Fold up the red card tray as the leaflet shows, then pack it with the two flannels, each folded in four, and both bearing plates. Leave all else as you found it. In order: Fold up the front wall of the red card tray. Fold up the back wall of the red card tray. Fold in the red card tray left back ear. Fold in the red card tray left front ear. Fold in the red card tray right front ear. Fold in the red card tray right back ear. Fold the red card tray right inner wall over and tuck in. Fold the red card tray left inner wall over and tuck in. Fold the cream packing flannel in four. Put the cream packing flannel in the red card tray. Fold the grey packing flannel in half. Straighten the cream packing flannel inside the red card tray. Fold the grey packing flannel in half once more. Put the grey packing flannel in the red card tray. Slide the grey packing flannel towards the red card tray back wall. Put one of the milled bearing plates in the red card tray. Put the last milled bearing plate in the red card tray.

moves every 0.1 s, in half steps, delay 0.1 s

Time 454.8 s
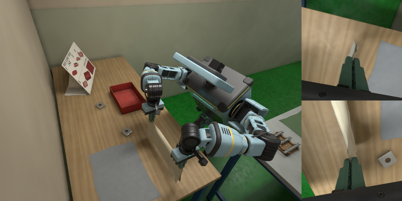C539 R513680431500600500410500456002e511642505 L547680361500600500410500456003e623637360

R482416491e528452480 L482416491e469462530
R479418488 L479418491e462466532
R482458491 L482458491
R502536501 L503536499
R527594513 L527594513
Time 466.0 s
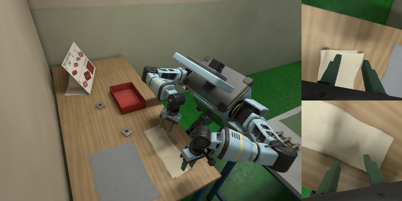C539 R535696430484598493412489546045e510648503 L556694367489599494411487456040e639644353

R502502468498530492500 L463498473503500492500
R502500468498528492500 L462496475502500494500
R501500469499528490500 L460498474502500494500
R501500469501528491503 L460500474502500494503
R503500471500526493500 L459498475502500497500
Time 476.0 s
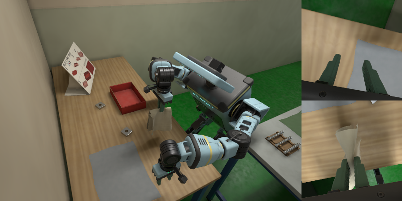C539 R523655428500600500456500590011e521629498 L527693350500600500410500456043e602647368

R492498512
R498500503
hold
hold
hold
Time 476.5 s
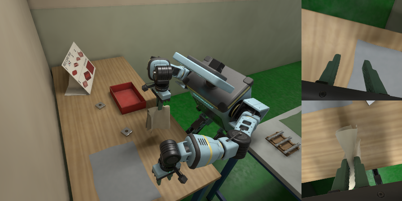C539 R521655431500600500456500590011e519629501 L527693350499600500410499456043e602647368

hold
hold
hold
hold
hold
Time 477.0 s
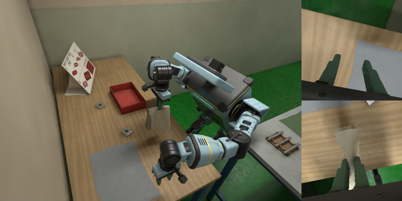C539 R521655431500600500456500590011e519629501 L527693350499600500410499456043e602647368

hold
hold
hold
hold
hold
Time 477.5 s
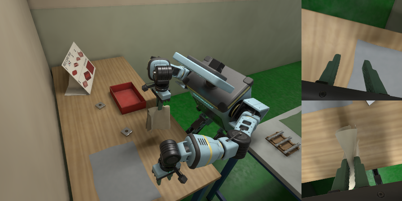C539 R521655431500600500456500590011e519629501 L527693350500600500410499456043e602647368

hold
hold
hold
hold
hold
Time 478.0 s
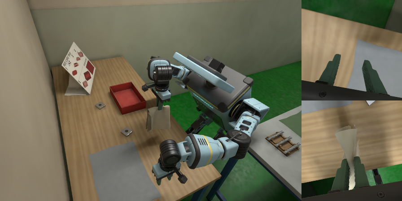C539 R521655431500600500456500590011e519629501 L527693350500600500410499456043e602647368

hold
hold
hold
hold
hold
hold
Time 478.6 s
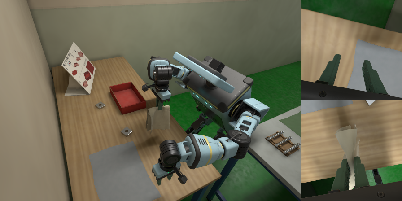C539 R521655431500600500456500590011e519629501 L527693350499600500410499456043e602647368

hold
R493502510
R484504521
R481506526
R480506527
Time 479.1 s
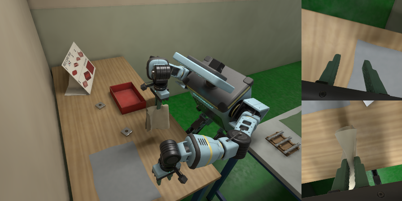C539 R519655434500600500456500590011e517630503 L527693350499600500410499456043e602647368

R480506530
R479506532
R476506532
R474508536
R475508538
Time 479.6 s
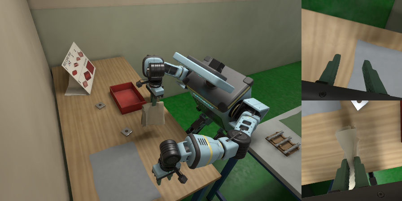C539 R513657442500600500456500590011e513632511 L527693350499600500410499456043e602647368

R474508540e485504541
R473508542e488500544
R471508543e490498548
R470510545e491496549
R469510547e491500549
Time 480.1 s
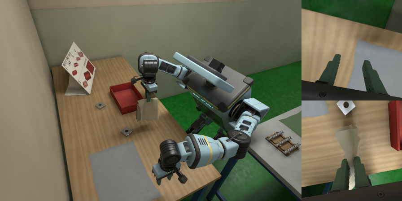C539 R505660455500600500456500590011e508633526 L527693350499600500410499456043e602647368

R468508548e491508547
R467508550e491512547
R469508551e493512548
R468508553
R468510556
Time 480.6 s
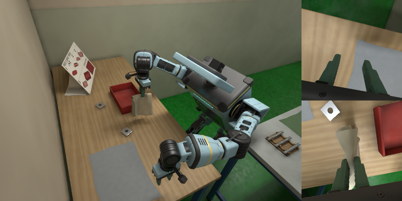C539 R497663468500600500456500590011e506635537 L527693350499600500410499456043e602647368

R468510556
R468510556
R467510557
R469510558
R469512558e506510549
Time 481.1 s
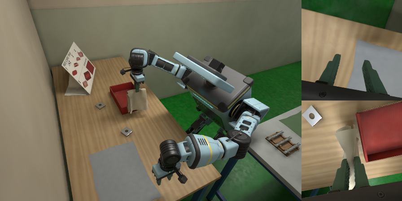C539 R488666485500600500456500590011e506641553 L527693350499600500410499456043e602647368

R468516556
R471518555498500499500
R471522555497500498500
R472522553495500497500
R473526552493500496500
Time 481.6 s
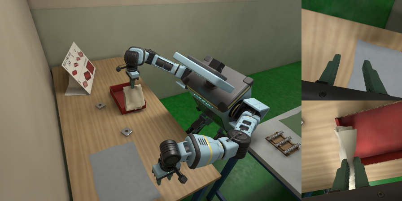C539 R481671499501600498456502590011e507645563 L527693350499600500410499456043e602647368

R474528550491500496500
R475530548491500496500
R478532545493500496500
R477534542491500496500
R478538541491500496500
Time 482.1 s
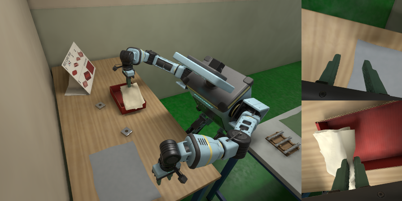C539 R474680514506599489456512589011e511654578 L527693350499600500410499456043e602647368

R482538538491500496500e515516532
R482538534492500495500e516514530
R485538531491500496500e514514526
R486540529491500496500
R487540527492500495500
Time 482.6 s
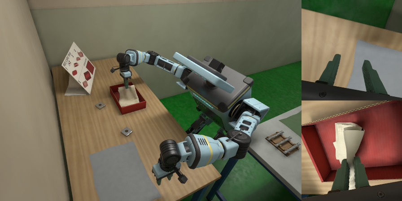C539 R469691523510598480457522587011e516659586 L527693350499600500410499456043e602647368

R487540523492500495500
R490540519491502496500
R491538518492502497500
R492536516493500496500
R493534514495498497500
